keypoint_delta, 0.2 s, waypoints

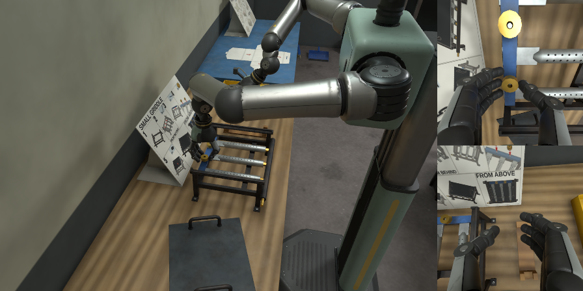R 59 741 1254, -60 79 14, 21 -1 98, 37, tips 0 -28 145, 23 26 147, 0 27 147, -23 26 147. L -59 822 980, 0 100 -1, 95 0 -30, 27, tips 0 23 145, 23 -19 146, 0 -22 147, -23 -19 146. Base. Camera 933, 0 62 79, 100 1 0

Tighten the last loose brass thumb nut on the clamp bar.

R500500500501500504499500495t500500500i500499499m500500500r500500500 L500500500483500505517500494t500476490i500511496m500514495r500511496 B500500500
